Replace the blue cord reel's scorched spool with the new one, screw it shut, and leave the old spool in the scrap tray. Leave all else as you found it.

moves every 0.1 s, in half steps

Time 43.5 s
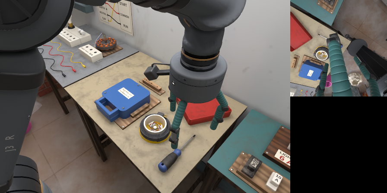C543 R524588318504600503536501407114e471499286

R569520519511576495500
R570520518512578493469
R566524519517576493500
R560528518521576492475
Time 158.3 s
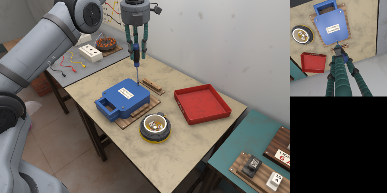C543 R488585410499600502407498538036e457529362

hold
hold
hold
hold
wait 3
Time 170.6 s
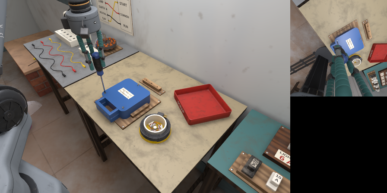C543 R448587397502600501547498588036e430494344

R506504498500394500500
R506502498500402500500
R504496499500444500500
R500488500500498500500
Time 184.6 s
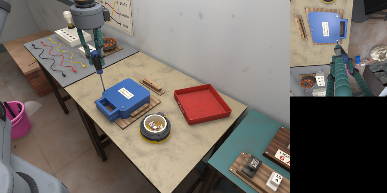C543 R449585400498600498482498402036e428503348

R503500498499614498500
R505498496499614498500
R505500494499612498500
R504500495500614500500
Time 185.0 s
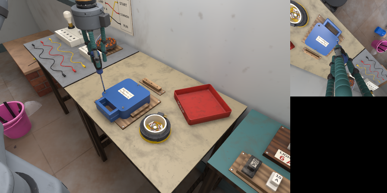C543 R450585399498600500414498449036e427504347

R502500496500608500500
R500504497499568498500
R499508498499524498500
R500510500
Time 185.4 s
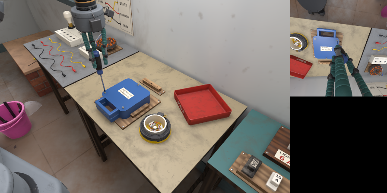C543 R450586399499600501400499498036e426505346

R500508500
hold
hold
hold
hold
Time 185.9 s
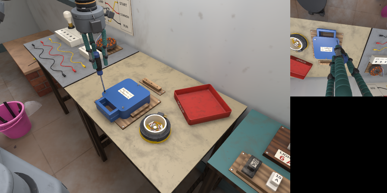C543 R450586399498600501400498498036e427505346

hold
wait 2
R500504503500456500500e500504503
R499506506500410500500
R498506507501394502500
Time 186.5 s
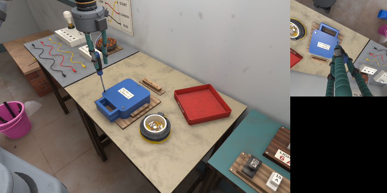C543 R450586399498600500410498457036e427505347

R498506504501392502500
R496506505501392502500
R495506504501392502500
R494506502501392502500
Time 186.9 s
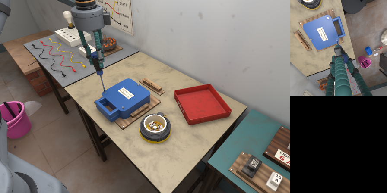C543 R449586400498600498467498406036e428504349

R494506502501394502500
R494506499501392502500e497496500
R494506499501392502500
R494506499501392502500
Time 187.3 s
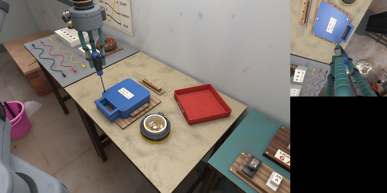C543 R448586400500600498544498410036e427502348

R496506498501392502500
R498506497501392502500
R496506495501392502500
R496506495500392500500
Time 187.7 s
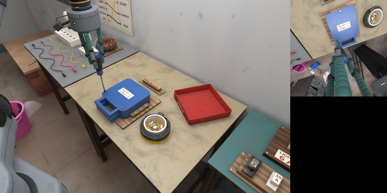C543 R447586399502600499595498468036e428499347

R498506497500392500500
R501506494498390501500e501494494
R502504496500392503500
R502504496500394500500
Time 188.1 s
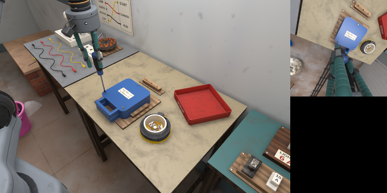C543 R447586398502600500589498546036e428497345

R502506496500392500500
R505504496500392500500
R506504498498392501500
R506504498498394501500
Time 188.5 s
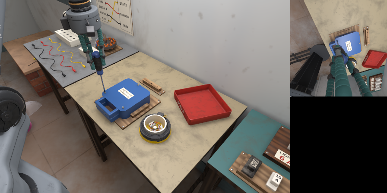C543 R448586397502600501529498596036e430494344

R506504498500400500500
R503496498500444500500
R500488500500498500500
R496488501499552498500e486502501
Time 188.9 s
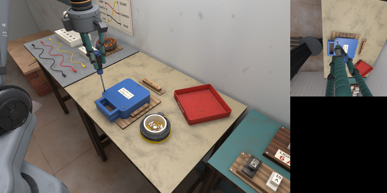C543 R449585397501600502504498600036e432493343

R494494502499592498500e479508505
R494500502499610498500
R495500504500612500500
R498500504500612500500
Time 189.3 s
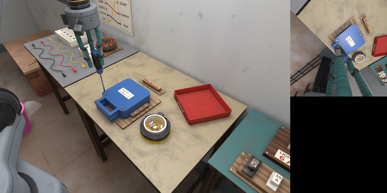C543 R448584398502600500575498566036e429495344

R498500504500614500500
R496500505499614498500
R498500507499616498500
R500502507500614500500
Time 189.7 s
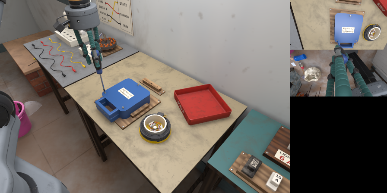C543 R447585399502600498599498485036e428497346

R502500506500614500500e496518508
R504500505499612498500
R504500505499614498500
R504500505500614497500
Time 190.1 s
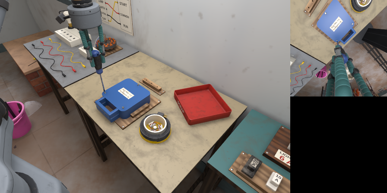C543 R448585400500600498554498416036e428501348

R507500502499612498500
R506500501500614500500
R506500501500614500500
R506500498499612498500
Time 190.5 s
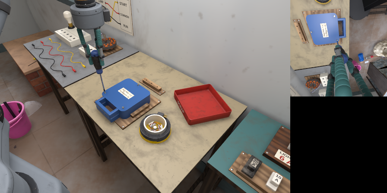C543 R449585400498600498472498404036e428503348

R505500496499614498500e495514496
R505498496499614498500
R504500495499614498500
R504500495499614498500
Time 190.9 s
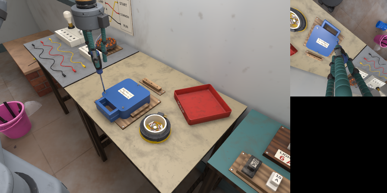C543 R450585399498600500409498458036e427505347

R502500496499606498500
R500504497500566500500
R499508498500524500500
R502508499
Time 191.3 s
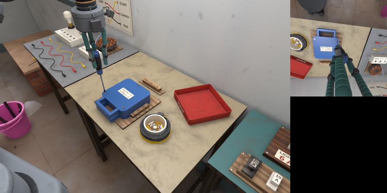C543 R450586399498600501400498498036e426506346

R500508500
hold
hold
hold
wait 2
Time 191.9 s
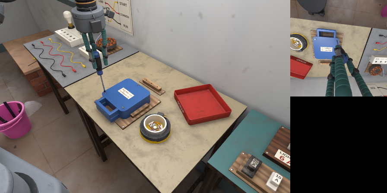C543 R450586399498600501400498498036e426506346

hold
hold
R500506503500454500500
R499506506500410500500
R498506507501394502500
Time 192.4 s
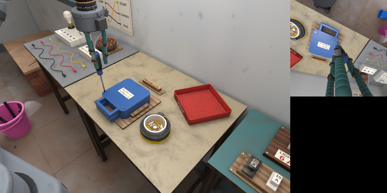C543 R450586399498600500409498458036e427505347

R498506507501392502500e503500508
R496506505501392502500
R495506504503392500500
R494506502503392500500
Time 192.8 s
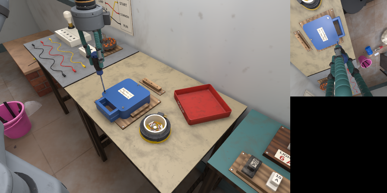C543 R449586400499600499467498406036e427504348

R494506502501392502500
R494506502501392502500
R494506499501392502500
R494506499501392502500
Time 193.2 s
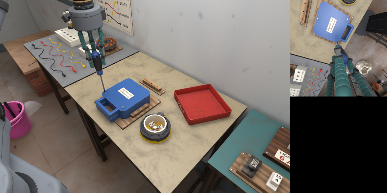C543 R448586400500600498544498410036e427502348

R496506498501392502500
R496506498501392502500e496494495
R498506497501392502500
R496506495500392500500
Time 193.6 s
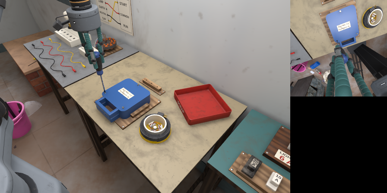C543 R447586399502600499595498468036e427500347

R499506496500392500500
R501506494501390502500
R504506495500392503500
R502506496500394500500
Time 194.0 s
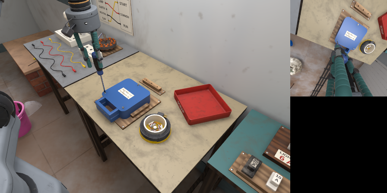C543 R448586398502600500588498547036e428496345

R503506498500394500500
R503504498500392500500
R506504498500390500500e508496497
R506504498500392500500
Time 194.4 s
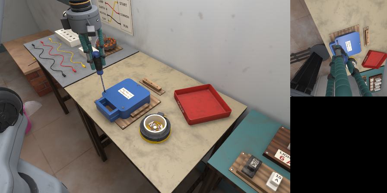C543 R448586397501600502528498596036e430494344

R504504499500402500500
R503496500500444500500
R500488500500496500500
R497488500499552498500
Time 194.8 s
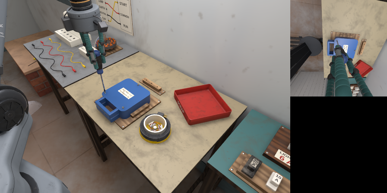C543 R449585397501600502504498600036e431493343

R494494499499594498500
R495500504500610500500
R495500504500614500500
R496500505500612500500
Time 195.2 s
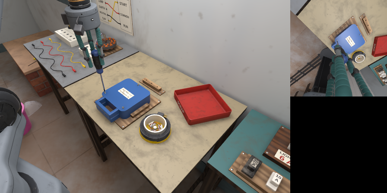C543 R448584398502600500576498565036e429495344

R496500505499612498500e487516509
R496500505499614498500
R498500507499616498500
R500500507500614500500
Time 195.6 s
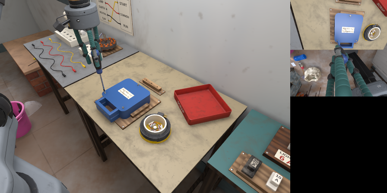C543 R447584399502600498599498485036e427498346

R505500506500614500500
R504500505500614500500
R502500503499612498500
R504500505499612498500e495518504
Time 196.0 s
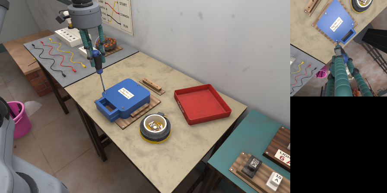C543 R448584400500600497554498416036e428500348

R505500504499614498500
R506500501499614498500
R507500500500614497500
R506500498500614497500
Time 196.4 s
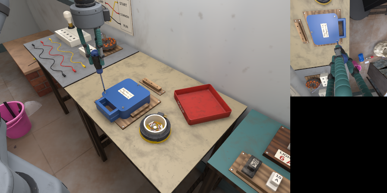C543 R449584400499600499472498404036e427503348

R505500496499614498500
R505500496500614500500
R505500496500614500500
R504500495499614498500e492514493
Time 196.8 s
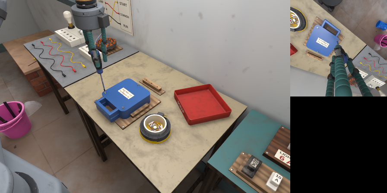C543 R450584400498600501409498459036e427505347

R501500494497606500500
R499504496499566498500
R502506499500524500500
R500508500
